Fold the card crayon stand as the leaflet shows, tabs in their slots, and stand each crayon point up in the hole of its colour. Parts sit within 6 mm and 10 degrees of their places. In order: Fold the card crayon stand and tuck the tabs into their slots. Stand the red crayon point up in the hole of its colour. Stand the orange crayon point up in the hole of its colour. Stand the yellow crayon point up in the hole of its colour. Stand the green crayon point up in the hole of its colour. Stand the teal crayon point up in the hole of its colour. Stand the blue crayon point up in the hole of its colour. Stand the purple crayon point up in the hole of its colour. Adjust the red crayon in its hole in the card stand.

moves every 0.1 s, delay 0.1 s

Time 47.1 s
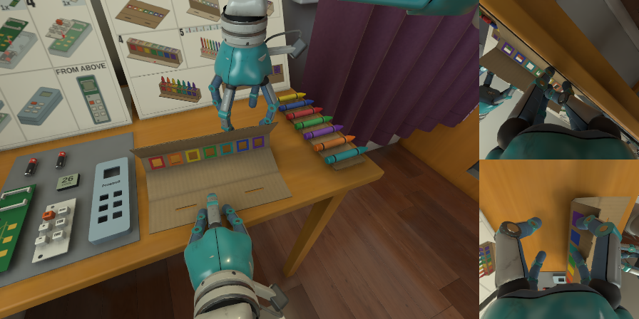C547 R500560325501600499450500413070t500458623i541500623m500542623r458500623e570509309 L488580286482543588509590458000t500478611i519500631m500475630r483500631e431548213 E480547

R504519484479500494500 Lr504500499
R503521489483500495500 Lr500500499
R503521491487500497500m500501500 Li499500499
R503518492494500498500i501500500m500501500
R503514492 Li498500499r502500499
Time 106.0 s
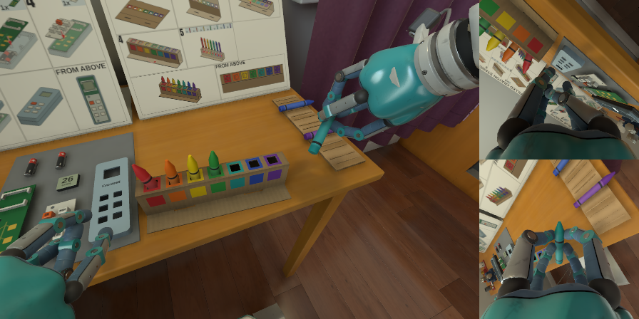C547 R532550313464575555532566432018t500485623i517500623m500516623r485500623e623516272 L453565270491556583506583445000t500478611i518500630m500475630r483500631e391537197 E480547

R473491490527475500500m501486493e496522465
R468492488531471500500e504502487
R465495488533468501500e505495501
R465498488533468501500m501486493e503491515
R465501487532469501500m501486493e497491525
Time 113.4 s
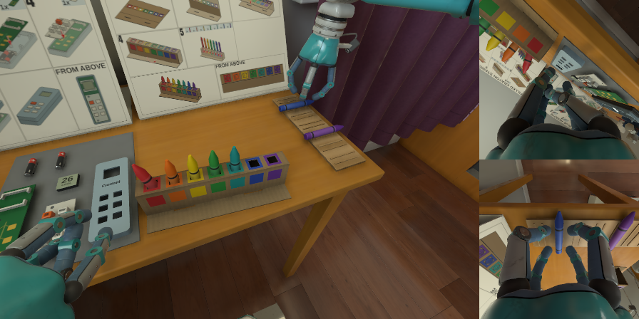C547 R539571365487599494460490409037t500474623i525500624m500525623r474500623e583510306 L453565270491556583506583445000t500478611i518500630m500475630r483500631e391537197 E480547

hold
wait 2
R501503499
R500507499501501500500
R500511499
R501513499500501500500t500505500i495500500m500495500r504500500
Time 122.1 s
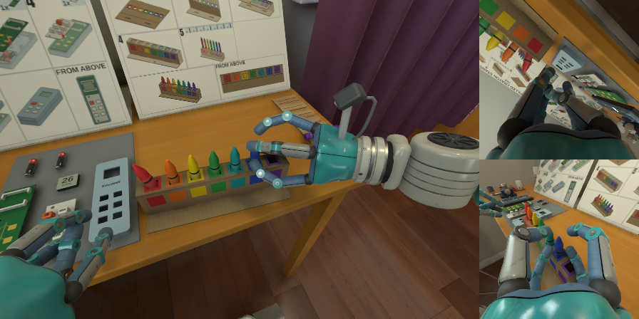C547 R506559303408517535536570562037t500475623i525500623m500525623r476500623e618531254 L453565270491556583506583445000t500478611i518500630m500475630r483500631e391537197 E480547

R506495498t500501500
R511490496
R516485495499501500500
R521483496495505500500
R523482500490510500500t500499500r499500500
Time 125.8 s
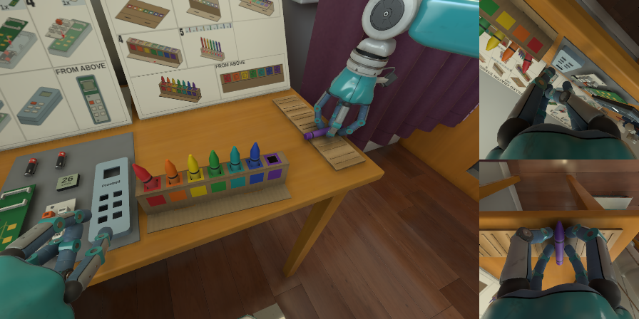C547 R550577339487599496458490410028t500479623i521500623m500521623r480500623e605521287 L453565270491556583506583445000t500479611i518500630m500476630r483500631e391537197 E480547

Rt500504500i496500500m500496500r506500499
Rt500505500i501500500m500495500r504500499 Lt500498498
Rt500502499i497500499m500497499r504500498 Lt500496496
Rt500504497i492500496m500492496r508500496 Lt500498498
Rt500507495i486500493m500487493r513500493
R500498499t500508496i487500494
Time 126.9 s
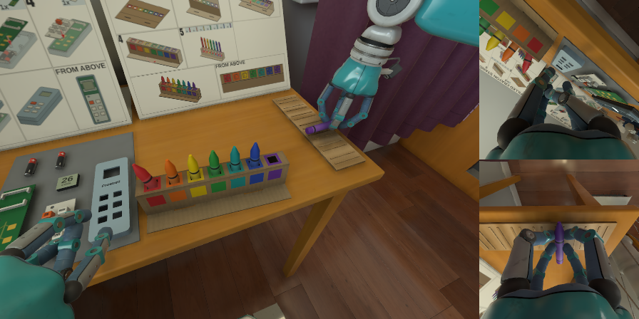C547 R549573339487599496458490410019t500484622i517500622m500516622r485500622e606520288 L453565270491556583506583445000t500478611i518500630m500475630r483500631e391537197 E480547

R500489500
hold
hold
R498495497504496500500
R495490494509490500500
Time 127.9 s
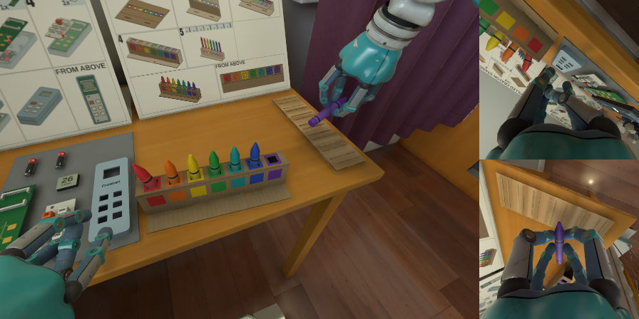C547 R545560334485597521487519403019t500484622i517500622m500516622r485500622e615515283 L453565270491556583506583445000t500478611i518500630m500475630r483500631e391537197 E480547

R480481478532468501500e519499477
R479484477532468501500
R479485478532468501500
R479488478533468501500
R479490479533468501500
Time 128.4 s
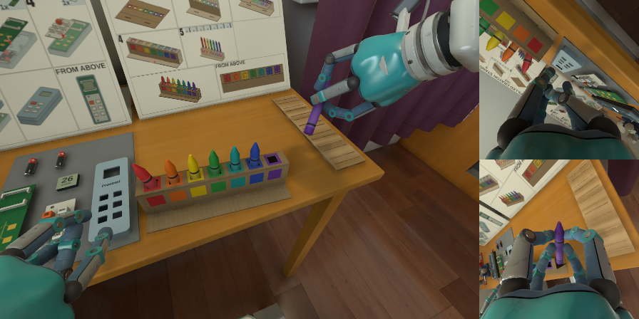C547 R532548322455567559542574448019t500484622i517500622m500516622r485500622e626513272 L453565270491556583506583445000t500478611i518500630m500475630r483500631e391537197 E480547

R479494478533468501500
R479498479532469501500
R479501480531469501500
R480502481529471501500
R484504485523477500500
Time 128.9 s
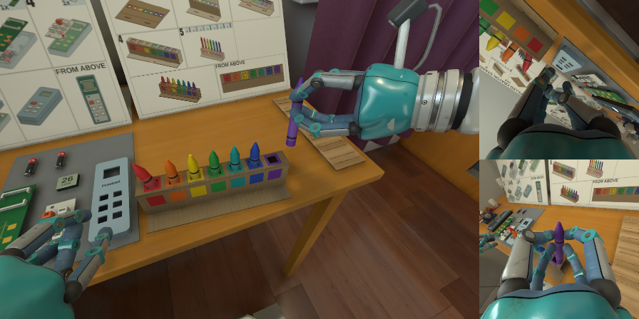C547 R519546311420531551550582529019t500484622i517500622m500516622r485500622e630514263 L453565270491556583506583445000t500478611i518500630m500475630r483500631e391537197 E480547

R488505489516484500500
R493505494509491500500m501488494r511500495
R498504498503496501500
hold
R500499500500500500500
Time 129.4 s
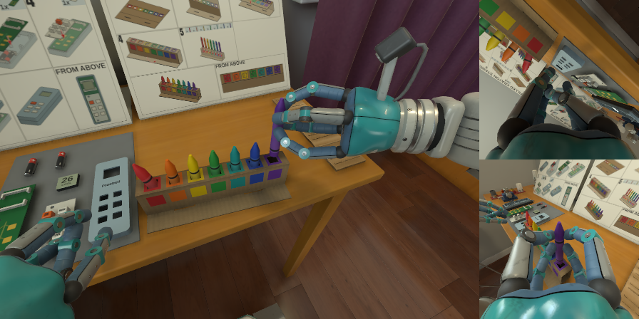C547 R513548305408520534538570561019t500484622i517500622m500516622r485500622e627519260 L453565270491556583506583445000t500478611i518500630m500475630r483500631e391537197 E480547

hold
hold
hold
R501500500
R502502501
R502504501
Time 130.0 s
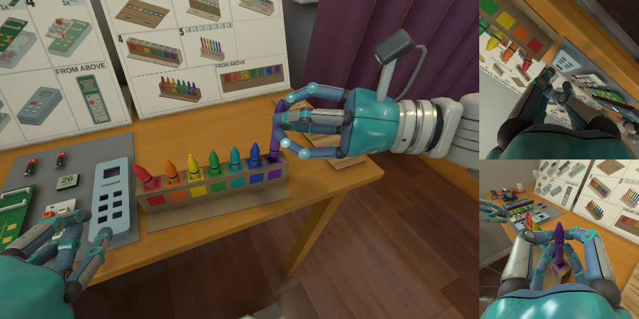C547 R513549305408520534537570561019t500484622i517500622m500516622r485500622e627519260 L453565270491556583506583445000t500478611i518500630m500475630r483500631e391537197 E480547

R500504500
R499504500
R499505500
R499506500
R500505500m501488494
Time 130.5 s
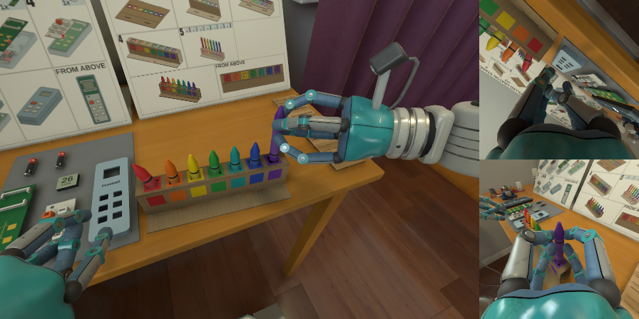C547 R513551306408520534537570561019t500484622i517500622m500516622r485500622e626521258 L453565270491556583506583445000t500478611i518500630m500475630r483500631e391537197 E480547

R501503500m501488494
Rm501488493
Rm501488494
Rm501488494
Rm501488494
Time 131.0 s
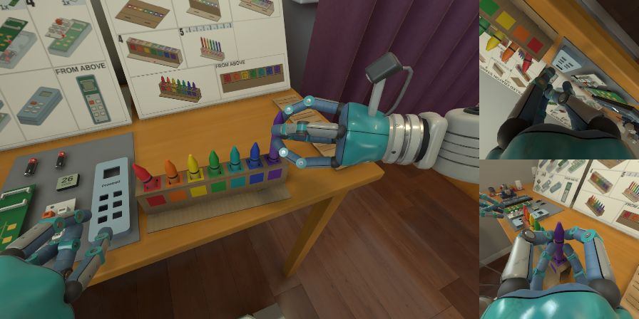C547 R513554306408520534537570561019t500484622i517500622m500516622r485500622e625522257 L453565270491556583506583445000t500478611i518500630m500475630r483500631e391537197 E480547

R500504499m501488494
R500509499m501488494
R500511500m501488494
R501510500t500505498i492500497m501491496r508500497
R501506500t500502499i497500499m500497499r503500499
Rt500499500i501500500m500501500r499500500
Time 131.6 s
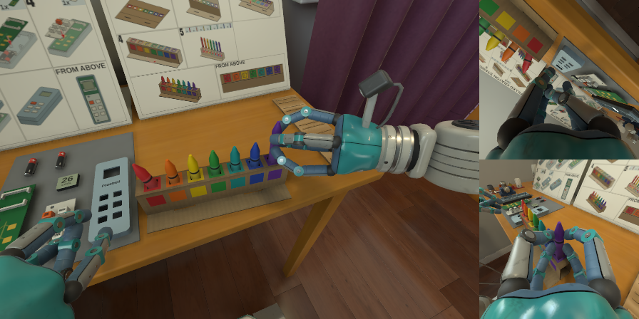C547 R513558306408519534537570561019t500484622i517500622m500516622r485500623e623526254 L453565270491556583506583445000t500478611i518500630m500475630r483500631e391537197 E480547

Rt500498500i502500500m500502500r498500500
Rt500497500i503500500m500503500r497500500
Rt500496500i504500500m500504500r496500500
Rt500494500i506500500m500505500r492500500
Ri504500500m500505500
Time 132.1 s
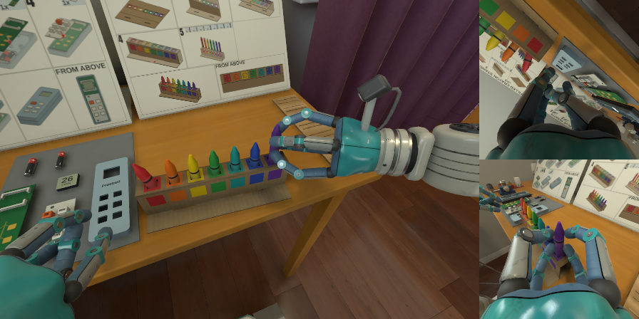C547 R514559306408520534537570561024t500481622i520500622m500519622r482500623e623526254 L453565270491556583506583445000t500478611i518500630m500475630r483500631e391537197 E480547

Rt500497501i502500501m500504501
hold
hold
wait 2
R502497499
R506495498
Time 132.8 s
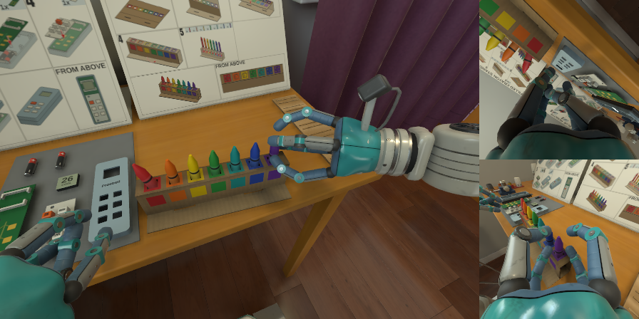C547 R514559306408520534537570561036t500475623i524500623m500524623r475500623e623526254 L453565270491556583506583445000t500478611i518500630m500475630r483500631e391537197 E480547

R513490495
R519484494e515488485
R527479497
R534478501t500496500i504500500m500504500r496500500
R538483509t500491500i510500500m500509500r491500500
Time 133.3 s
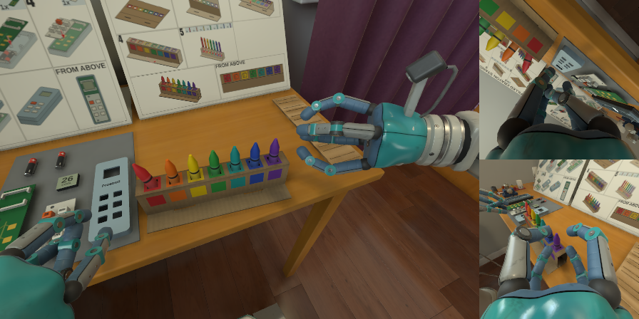C547 R524551304408520534538570561036t500475623i524500623m500525623r475500623e630520249 L453565270491556583506583445000t500478611i518500630m500475630r483500631e391537197 E480547

R538489514m500509500
R530493514
R519496510
R509498505
R503499501
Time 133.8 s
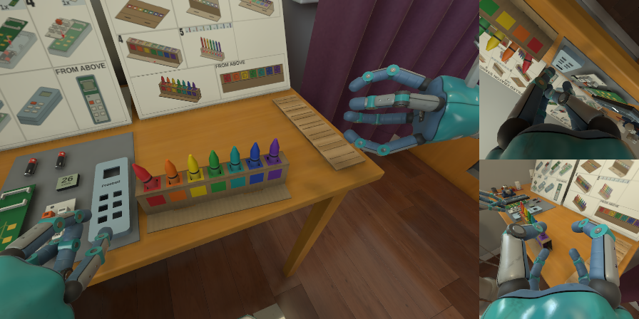C547 R540547310408520534537570561054t500467623i534500623m500534623r466500623e636513241 L453565270491556583506583445000t500478611i518500630m500475630r483500631e391537197 E480547

hold
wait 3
R499499500
hold
hold
hold
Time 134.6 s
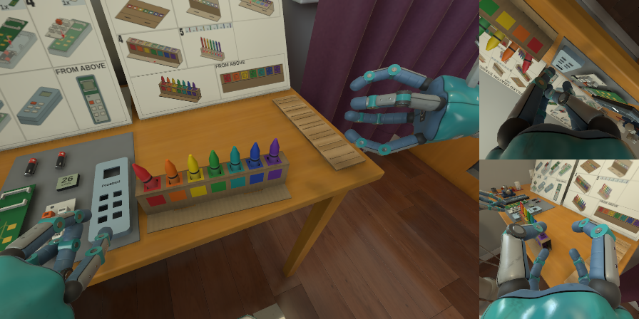C547 R540547310408519534537570561054t500466623i534500623m500534623r466500623e636513241 L453565270491556583506583445000t500478611i518500630m500475630r483500631e391537197 E480547

R491498498496503496500t500505500i495500500m500495500r505500500
R481496496493505493500
R476494494491507492500t500506500i495500500m500495500
R475494493489508491500t500505500i495500500m500494500r505500500e499459564
R477494494489508490500t500502499i497500499m500497499r502500499e489465563
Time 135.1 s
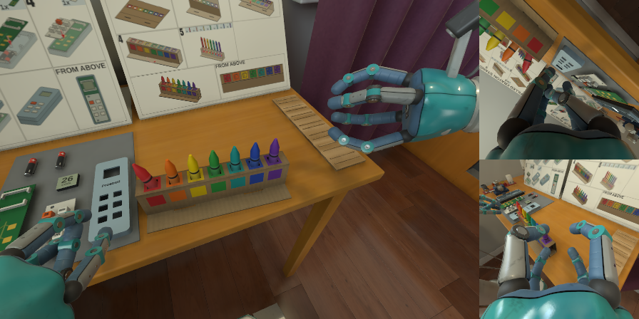C547 R532546308414532539549572549044t500472623i529500623m500529623r471500623e638503255 L453565270491556583506583445000t500478611i518500630m500475630r483500631e391537197 E480547

R479496495489509489500t500502500i498500500m500498500r501500500e483479552
R480497495490508490500t500502499i497500499m500497499r502500499e481494539
R482497495491506491500t500506498i492500497m500492497r507500498e480503530
R482496495492505492500t500501500i499500500m500499500r500500501
R482496496493506493500t500502499i496500499m500496499r503500499e478514521
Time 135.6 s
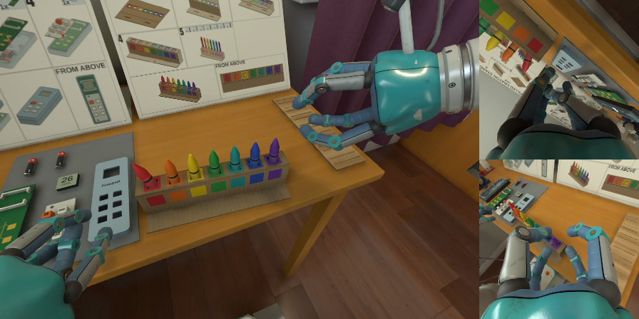C547 R522545306426552542566569529034t500476622i524500622m500524622r474500622e630494280 L453564270491556583506583445000t500478611i518500630m500475630r483500631e391537197 E480547

R481496496493506493500t500497502i503500502m500503502r499500502e479540502
R482496496492506493500t500497501r499500501e476560486
R478497495489508491500m500503501r499500501e459556498
R466497493485511486500t500499500e430540527
R454498491482513482500e407519547
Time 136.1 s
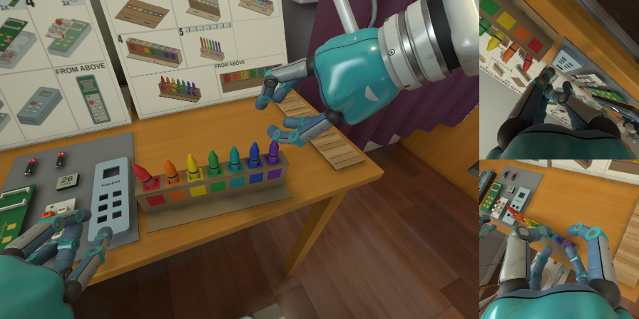C547 R509544304442572539579561506037t500475623i525500623m500525623r475500623e614516284 L453564270491556583506583445000t500478611i518500630m500475630r483500631e391537197 E480547

R450502490481514482500e403497548
R450505489482514482500e409481539
R451507489482514482500e415475526
R450507490483513483500e422475514
R453508491484513485500e431480502
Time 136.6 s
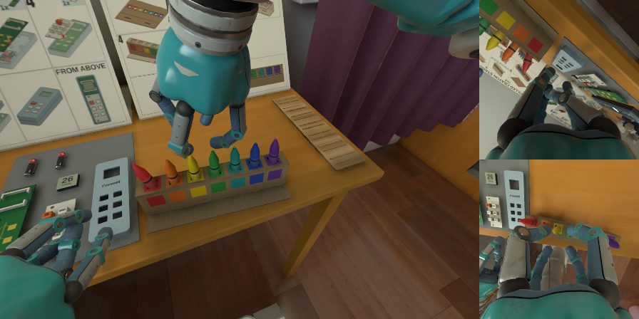C547 R485547298476595522590530470037t500475623i525500623m500525623r475500623e565514306 L453565270491556583506583445000t500478611i518500630m500475630r483500631e391537197 E480547

R458508492485512486500
R470508493489508490500
R482508496493505494500
R492506499
R498503500
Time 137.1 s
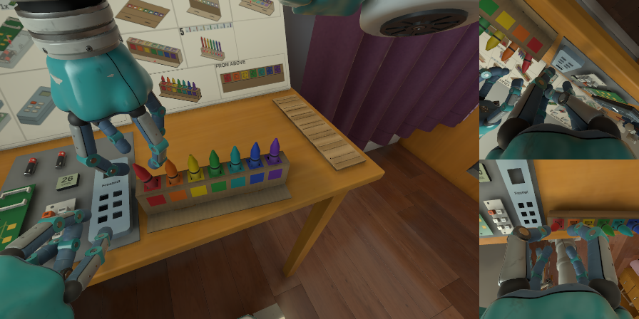C547 R465552294501600500586499449037t500475623i525500623m500525623r475500623e537508303 L453564270491556583506583445000t500478611i518500630m500475630r483500631e391537197 E480547

hold
hold
hold
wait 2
R500503499
R500508498
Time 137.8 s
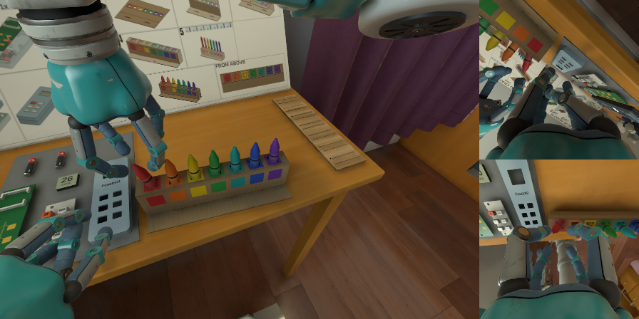C547 R465552294500600500586500450037t500475623i525500623m500525623r475500623e537508302 L453564270491556583506583445000t500478611i518500630m500475630r483500631e391537197 E480547

R500513498
R500515498
R500513499
R500508499
R501503499
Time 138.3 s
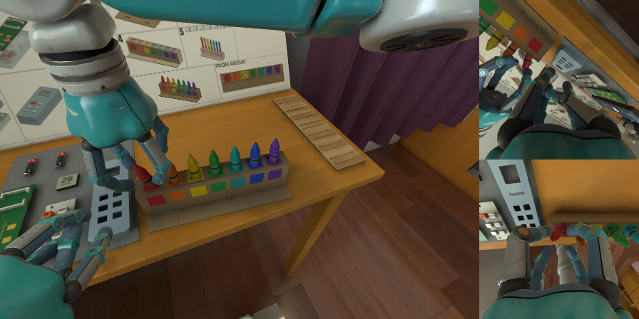C547 R465559293500600500586500449037t500475623i525500623m500525623r475500623e537511301 L453564270491556583506583445000t500478611i518500630m500475630r483500631e391537197 E480547

hold
R500499500
Rt500504500i495500500m500496500r504500500
Rt500511500i489500500m500489500r511500500
Rt500502499i496500499m500496499r504500499
Rt500502500i497500500m500498500r503500500
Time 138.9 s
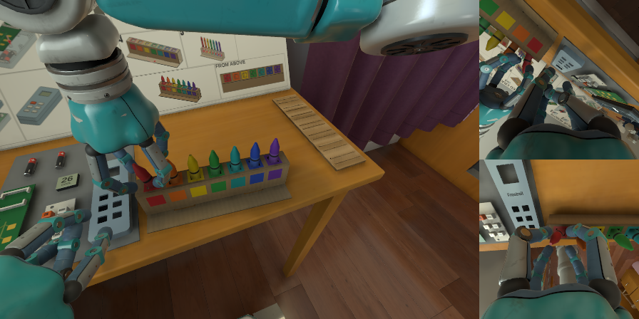C547 R465561293500600500586500450030t500479623i521500624m500522623r478500623e537511301 L453564270491556583506583445000t500478611i518500630m500475630r483500631e391537197 E480547

Rt500501500i498500500m500499500r501500500
Rt500504499i495500499m500496499r504500499
Rt500503500i497500500m500497500r503500500
Ri498500499m500498499r502500499
Rt500501499i498500499m500498499r502500499
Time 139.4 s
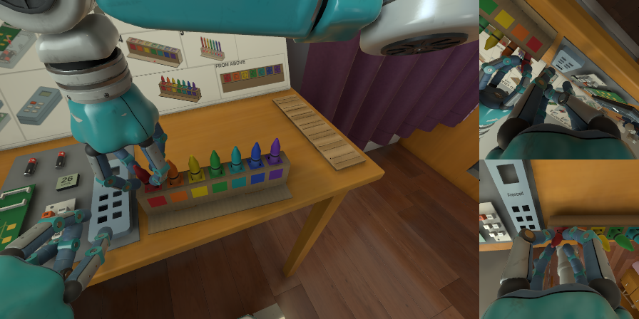C547 R465561293500600500586500450022t500482623i516500623m500517623r483500623e537511301 L453564270491556583506583445000t500478611i518500630m500475630r483500631e391537197 E480547

Rt500502499i497500499m500497499r503500499
hold
hold
hold
hold
hold
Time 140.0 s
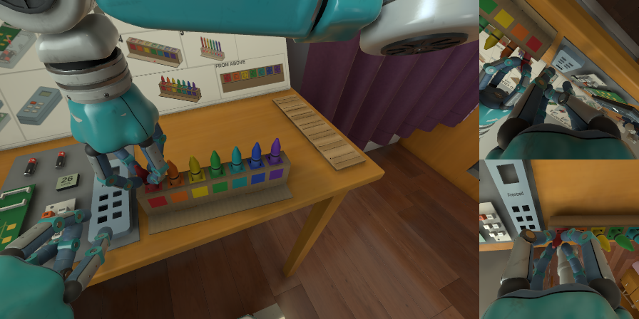C547 R465561293500600500586500450017t500484622i513500622m500514622r486500622e537511301 L453564270491556583506583445000t500478611i518500630m500475630r483500631e391537197 E480547

Rt500499500r499500500
Rt500498500i502500500m500502500r498500500
Rt500497500i504500500m500504500r497500500
Rt500496500i506500500m500505500r495500500
Rt500495501i509500501m500507501r493500501
Rm500506501r494500501
Rt500497500i506500501m500505501r495500501
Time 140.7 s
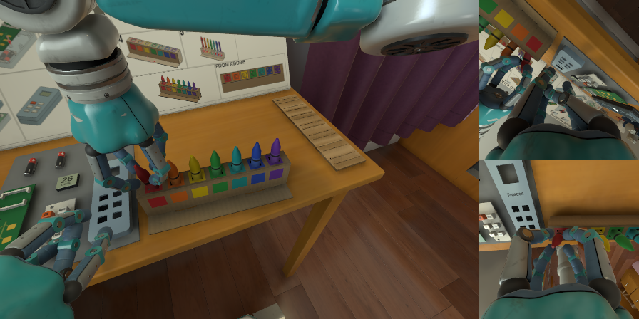C547 R465561293500600500586500450026t500479623i518500622m500519622r481500622e537511301 L453564270491556583506583445000t500478611i518500630m500475630r483500631e391537197 E480547

Rt500498500
hold
R500496499
R500492499
R501487500
